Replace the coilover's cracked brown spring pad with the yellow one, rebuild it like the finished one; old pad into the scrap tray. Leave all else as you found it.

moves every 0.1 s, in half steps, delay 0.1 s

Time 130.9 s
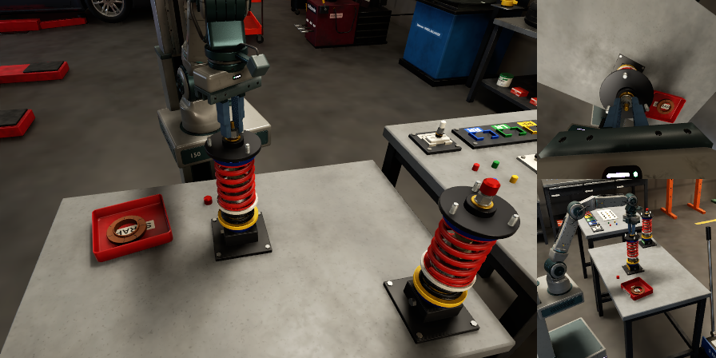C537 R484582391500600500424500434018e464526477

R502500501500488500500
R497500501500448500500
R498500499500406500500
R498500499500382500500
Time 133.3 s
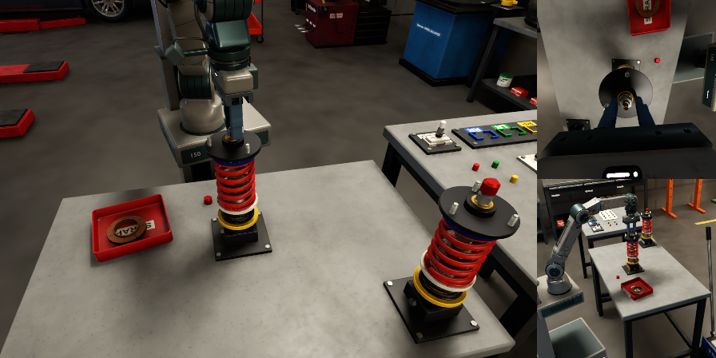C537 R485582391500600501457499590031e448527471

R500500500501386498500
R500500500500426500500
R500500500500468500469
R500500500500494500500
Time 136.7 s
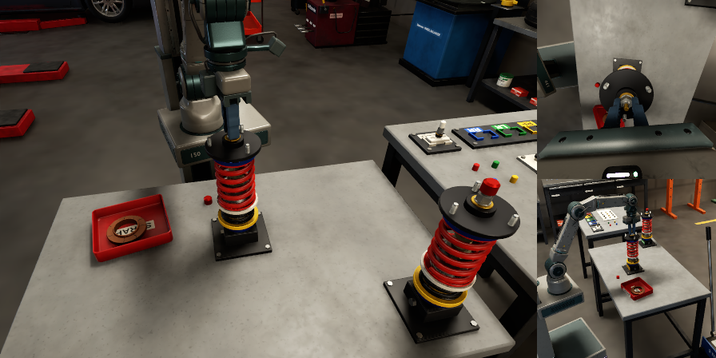C537 R484582391500600500526500404018e460526476

R506500502499618502500
R506500502500612500500
R506500500500574500500
R504500501500532500500
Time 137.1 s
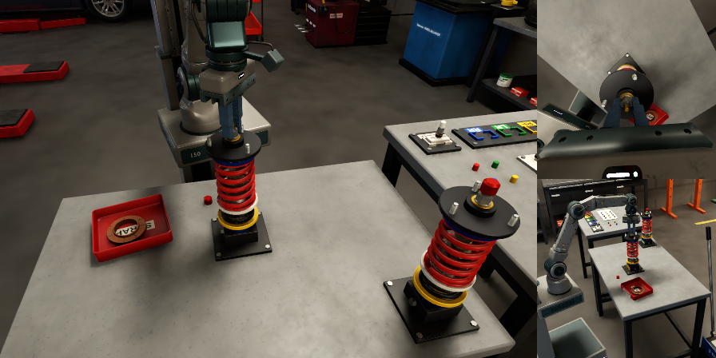C537 R484582391500600500449500414020e463526477

R501500503500508500500
hold
R499500502501502498514
hold
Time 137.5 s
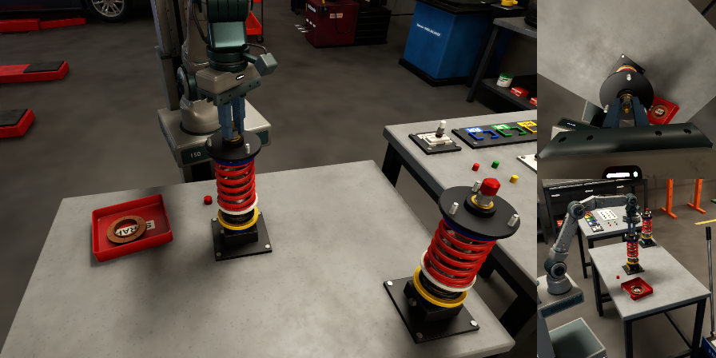C537 R485582391500600500437499422021e464526477

hold
R499500502
hold
hold
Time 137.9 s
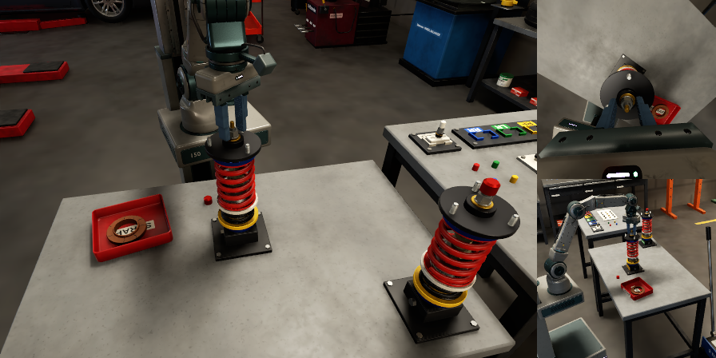C537 R484582391500600500437500423035e464526477

hold
R500472500
R497448503500498500504
R472450526500486500500
R444476551500472500500
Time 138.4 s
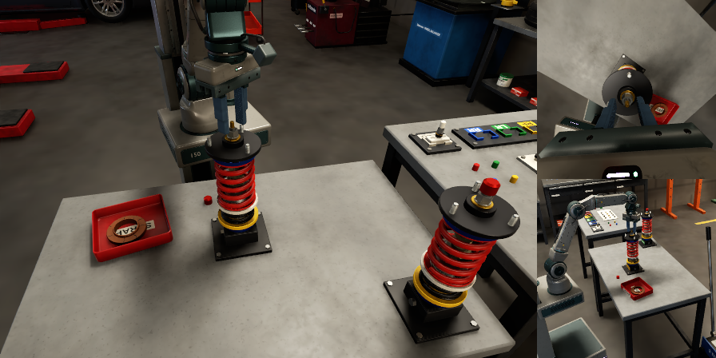C537 R484577392500600500437500422039e463526477

R422508573500462500500
R418534578500456500500
R423560575502450501500
R432576570502448501500
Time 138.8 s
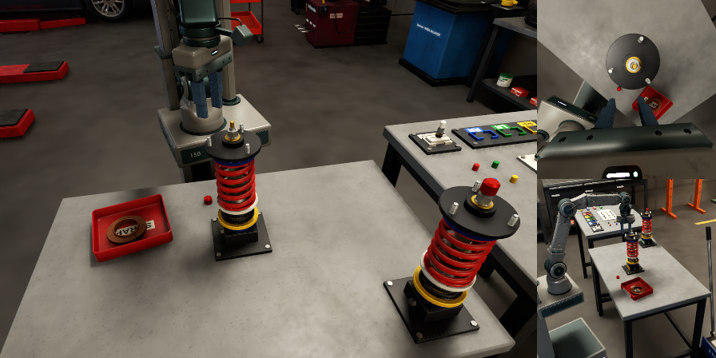C537 R471577404500600500458500409039e455518491

R448594558500446500500
R463606546500446500500
R482616534500450500500
R494622523502454501500
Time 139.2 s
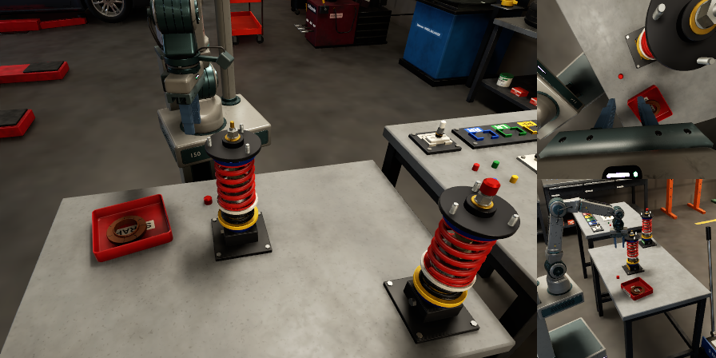C537 R459595416500600500494500400039e449515501

R503624516500456500500
R507624509500456500500
R510622508500456500500
R510618508500458500500
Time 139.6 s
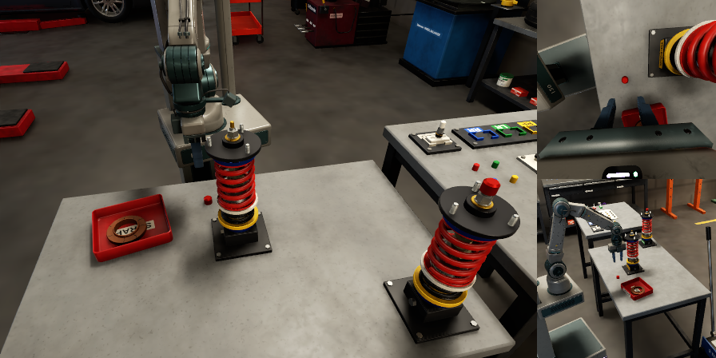C537 R459621420500600500526500404039e451517495

R506596506500468500500
R504570506500476500500
R503536503
R502512501
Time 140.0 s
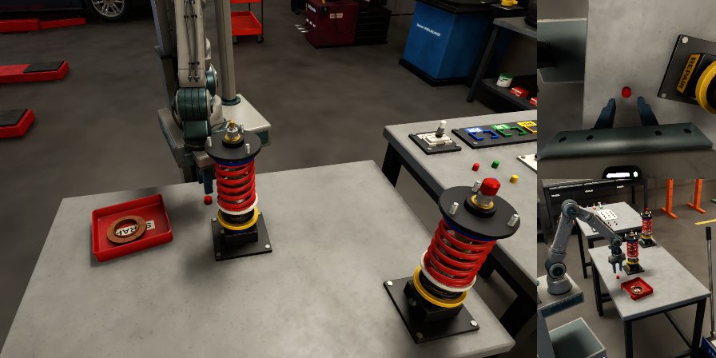C537 R461641421500600500549501413039e454521484

hold
hold
R500500500500498500500
hold
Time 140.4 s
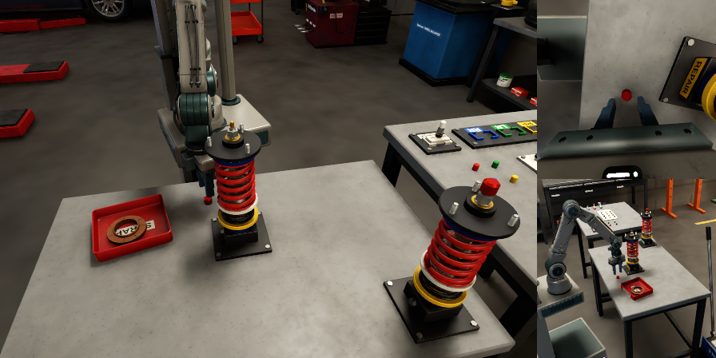C537 R461643421500600500550500413039e454521483

hold
R498522499e494506485
R500542500
R500552500
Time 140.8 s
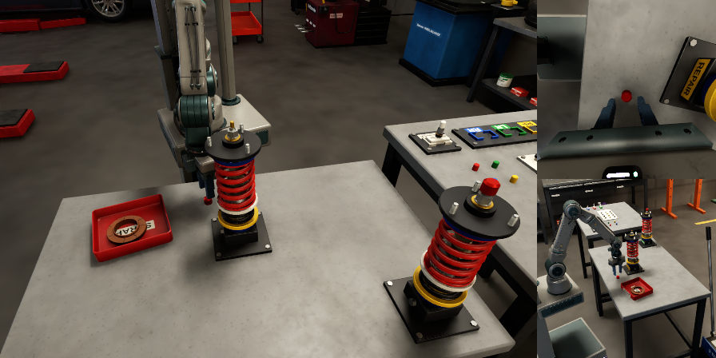C537 R461646421500600500551500414039e454522482

R500542500
R500526500
hold
hold
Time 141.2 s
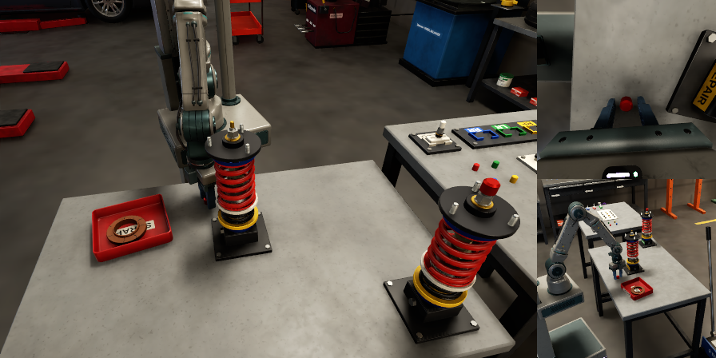C537 R461653421500600500551501414039e455525476

R499498502500500500462
hold
R500500500
hold
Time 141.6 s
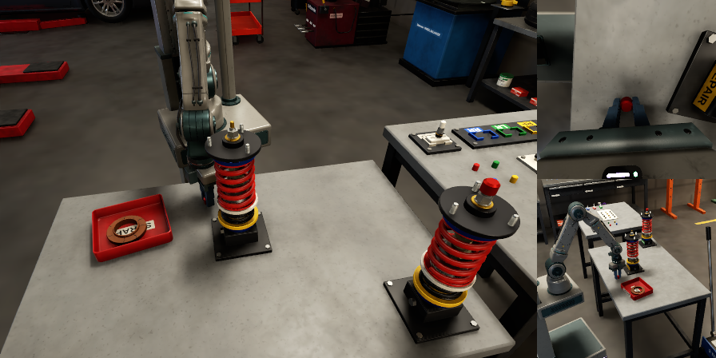C537 R461653421500600500551500414021e455525476

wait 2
R500468500
R500434500
R500398500498498499500
R498380499500496500500
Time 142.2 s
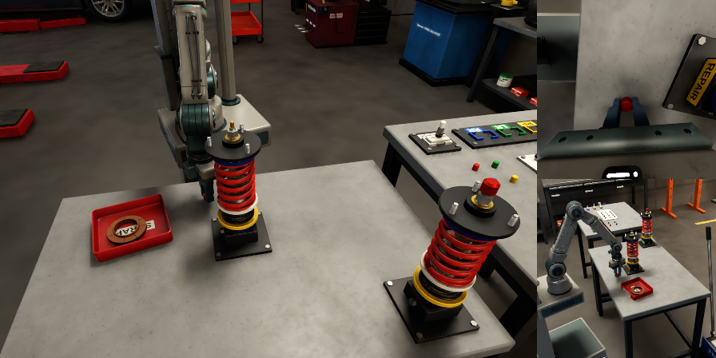C537 R461647421500600500551500414021e454523480

R499368497500496500500
R500366500500494500500
R500366500502494501500
R501366496502494501500
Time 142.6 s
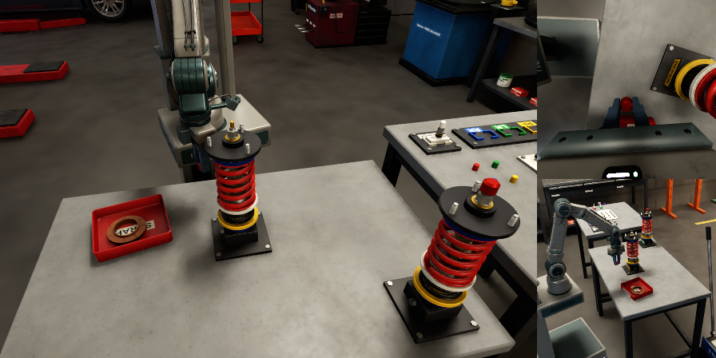C537 R461621421500600499554500416021e450516496

R508368488500494500500
R516372478500494500500
R530380462500492500500
R544394441502492501500
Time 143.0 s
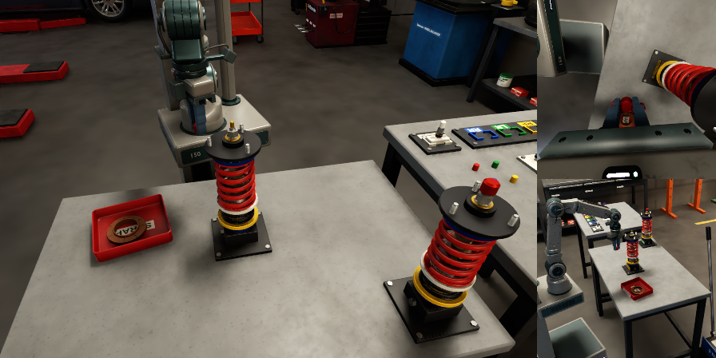C537 R462593419500600499557500418021e447514504

R559414421502492501500
R570434408500492500500
R574458403500494500500
R572476408501494498500
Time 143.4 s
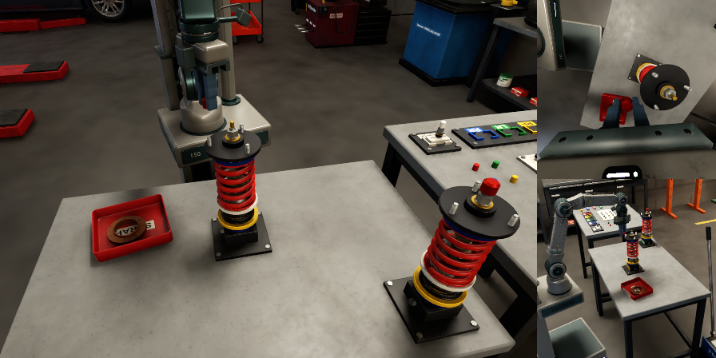C537 R473574405499600500562500421021e453518491

R553500432
R531514460
R512514483
hold
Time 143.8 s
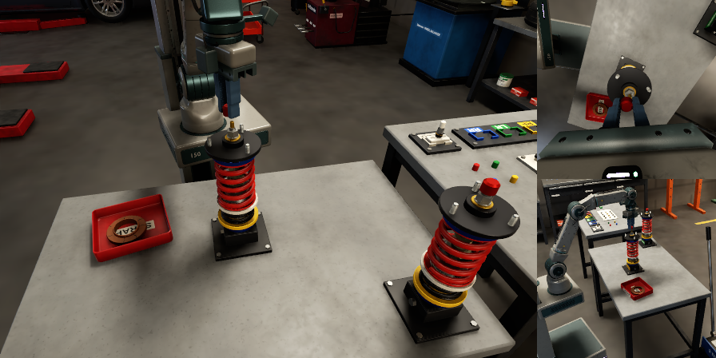C537 R483572392500600501564501423021e459526476

hold
hold
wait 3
R500508500
R500516500
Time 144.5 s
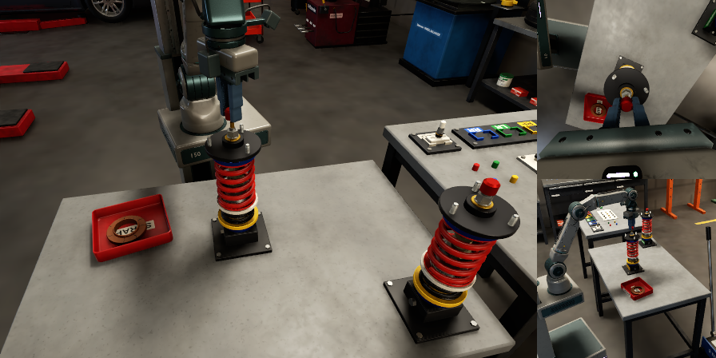C537 R484573391500600500564500423021e460526475

R501518503
R499514502
R500510500
hold
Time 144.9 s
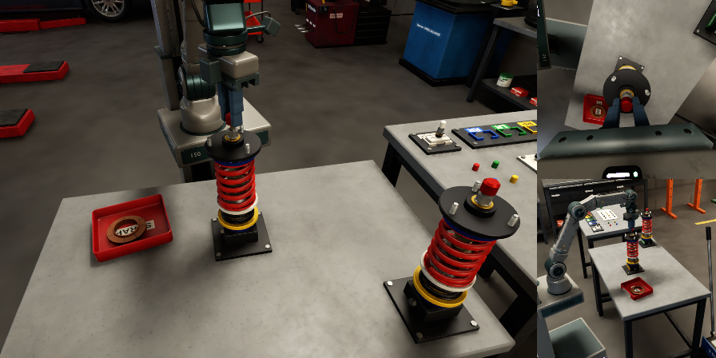C537 R484576391500600500564500423021e460526475

R500500500
hold
R500502500
R500510500
R500520500
